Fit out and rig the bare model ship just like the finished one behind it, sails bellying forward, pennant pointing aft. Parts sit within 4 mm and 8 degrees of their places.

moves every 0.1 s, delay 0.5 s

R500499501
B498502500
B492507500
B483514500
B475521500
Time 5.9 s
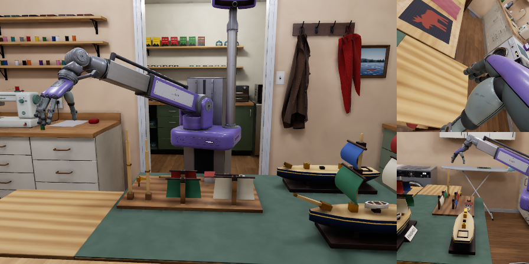C512 R385533469500600500465500406093t515490622i521603619m504605623r487605619l472601598e407490514

B469527500
B462532499
B457536499
B453540500
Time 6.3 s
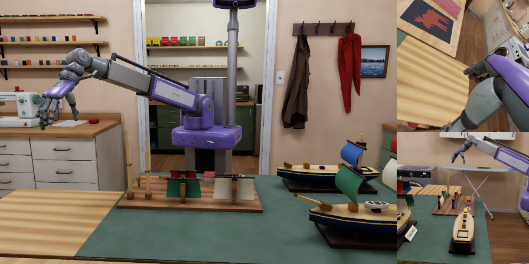C512 R389533471500600500465500406093t515490622i521603619m504605623r487605619l472601598e411490517

B451542500
B450543499
B450543499
B452542500
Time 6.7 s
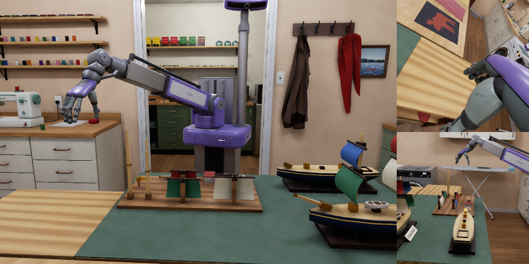C512 R407533482500600500465500406093t515490622i521603619m504605623r487605619l472601598e430490527

B454539500
B458535499
B464531499
B471525500
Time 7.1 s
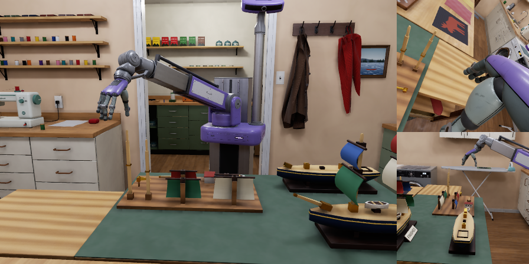C512 R432533496500600500465500406093t515490622i521603619m504605623r487605619l472601598e454490541

B478519500
B486512500
B494505500
hold
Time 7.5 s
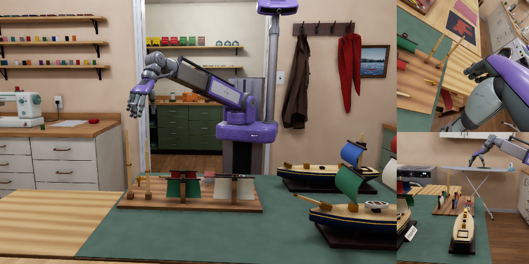C512 R454532508500600500465500406093t515490622i521603619m504605623r487605619l472601598e476490553

hold
hold
hold
hold
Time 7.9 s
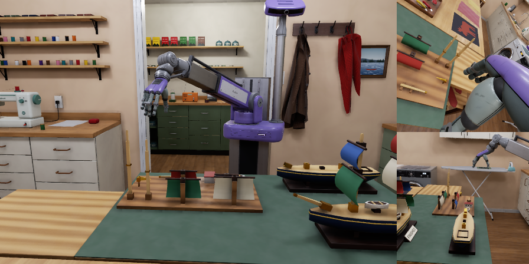C512 R461532512500600500465500406093t515490622i521603619m504605623r487605619l472601598e483490557

Ri499500500m500496501r500499500
Ri497500500m500479500r500485503l500495503
Ri496500500m501449487r500456498l502473507
Ri496500500m502442471r503435474l506447497
Ri497500500m502457470r504445459l509441476
Rr503471466l507460470
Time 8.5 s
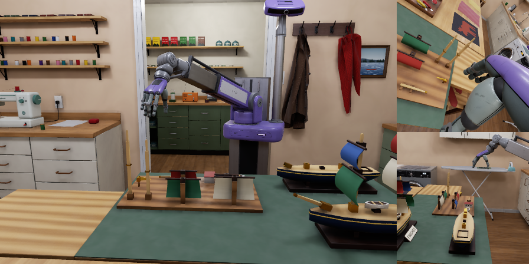C512 R461533512500600500465500406093t515490622i521603619m504605623r487605619l472601598e483490557

Rm501494491r502491479l504484476
Rm500496493r500497493l502496491
Rt500501500i500499500m500498494r500499495l502498493
R502500501500499500500t500505500i500496501
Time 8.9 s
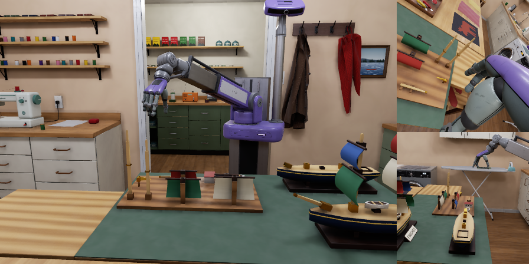C512 R461533512500600500465500406071t515490622i517603619m505549606r488549609l475562603e483490557

R504502500499496501500t500508500i500493502r500500498
R507506499498493502500t500510500i499491503
R511509498498490503500t500511500
R515512498498486504500t500511500i500494501
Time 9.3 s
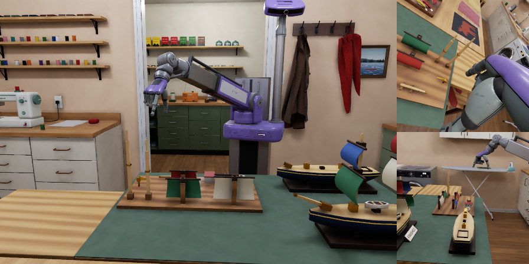C512 R461533512500600500465500406065t515490622i516603619m506537590r491532580l480534575e483490557

R517514497497483505500t500510500i500494501
R518514497496482505500t500502500i500492501
R518514497496482504500t499500500
R519515497497482504500t500499500i500496501
